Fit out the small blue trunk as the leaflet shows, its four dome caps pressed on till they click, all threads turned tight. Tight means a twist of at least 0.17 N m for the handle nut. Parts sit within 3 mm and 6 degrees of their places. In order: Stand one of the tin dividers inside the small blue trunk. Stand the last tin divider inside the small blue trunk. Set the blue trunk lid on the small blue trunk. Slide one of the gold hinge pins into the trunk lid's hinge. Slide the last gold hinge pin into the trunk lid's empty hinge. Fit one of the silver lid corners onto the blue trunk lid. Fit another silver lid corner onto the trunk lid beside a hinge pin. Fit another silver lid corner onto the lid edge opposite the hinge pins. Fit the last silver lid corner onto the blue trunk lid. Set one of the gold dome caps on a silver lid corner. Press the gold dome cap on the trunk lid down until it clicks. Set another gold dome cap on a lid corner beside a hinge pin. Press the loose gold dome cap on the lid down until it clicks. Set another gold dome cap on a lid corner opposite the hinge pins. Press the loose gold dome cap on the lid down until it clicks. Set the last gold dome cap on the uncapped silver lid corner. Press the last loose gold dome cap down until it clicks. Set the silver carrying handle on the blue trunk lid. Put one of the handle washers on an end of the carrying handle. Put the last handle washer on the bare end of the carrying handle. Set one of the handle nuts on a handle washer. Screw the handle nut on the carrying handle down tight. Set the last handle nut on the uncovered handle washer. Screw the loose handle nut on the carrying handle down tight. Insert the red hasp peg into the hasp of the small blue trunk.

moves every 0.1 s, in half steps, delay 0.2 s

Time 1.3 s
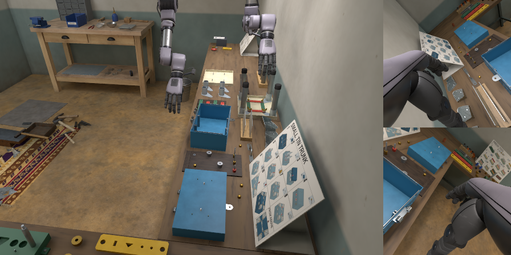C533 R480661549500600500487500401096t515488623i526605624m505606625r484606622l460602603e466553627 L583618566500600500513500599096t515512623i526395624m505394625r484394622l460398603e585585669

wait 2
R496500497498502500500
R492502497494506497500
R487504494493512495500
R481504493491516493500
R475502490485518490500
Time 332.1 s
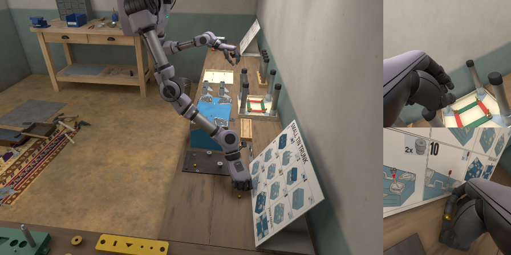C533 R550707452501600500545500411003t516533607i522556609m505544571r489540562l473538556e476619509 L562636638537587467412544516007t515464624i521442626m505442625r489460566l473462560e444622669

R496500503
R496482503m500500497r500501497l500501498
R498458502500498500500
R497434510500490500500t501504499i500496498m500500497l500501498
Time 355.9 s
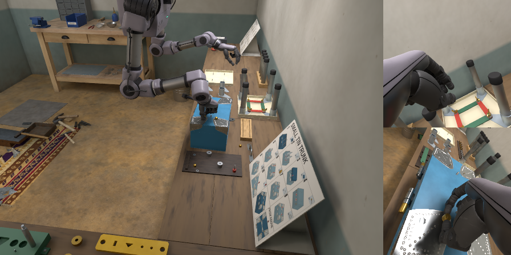C533 R514670534500600500544500590004t515532608i522557610m505545565r488542557l473539552e429626530 L561636638537587467412544516007t515464624i521442626m505442625r489460566l473462560e444622669

Rt500497500i500503500
Rt500496500i500504500
Ri500505500m500500502r500499502l500500501
Rt500499500m500499505r500499505l500499504
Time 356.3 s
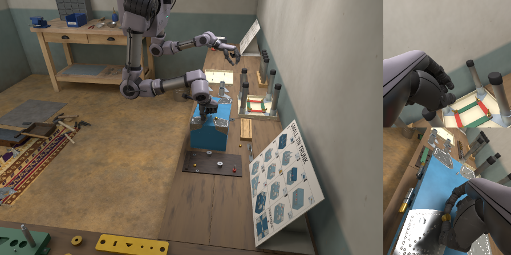C533 R514670534500600500544500590007t515530608i522560610m505545565r488542557l473538552e429626530 L561636638537587467412544516007t515464624i521442626m505442625r489460566l473462560e444622669

Rt500501500m500499507r500499506l500499505
R500492500r500499505l500500505
R500484498m500500504r500499504l500500503
R500480498l500500502
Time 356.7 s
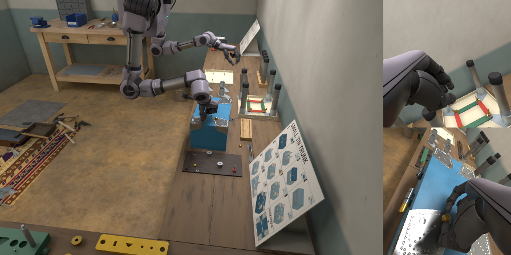C533 R514670534500600500544500590010t515528608i522564610m505544571r489541563l473537557e429626530 L561636638537587467412544516007t515464624i521442626m505442625r489460566l473462560e444622669

R500482500m500500502
R500488500
hold
hold
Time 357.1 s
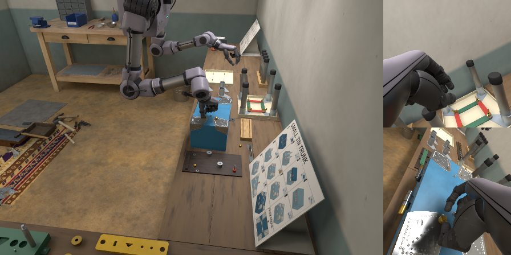C533 R514666533500600500544500590010t515529608i522564610m505544574r489540566l473538559e429626529 L561636638537587467412544516007t515464624i521442626m505442625r489460566l473462560e444622669

hold
Rt501501500i500498500
Rt501505500i500495500
hold
Ri500495500
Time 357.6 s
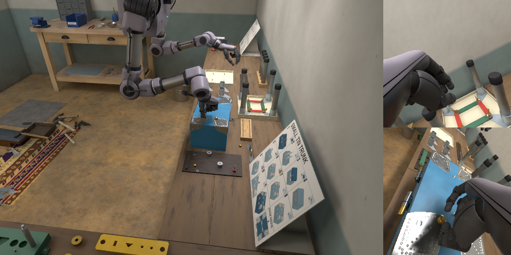C533 R514666533500600500544500590008t516530608i522562610m505544574r489540566l473538559e429626529 L561636638537587467412544516007t515464624i521442626m505442625r489460566l473462560e444622669

Rt500502500i500495500
Rt500502500i500495500
Rt499503500i499495499
Rt499503500i499495499
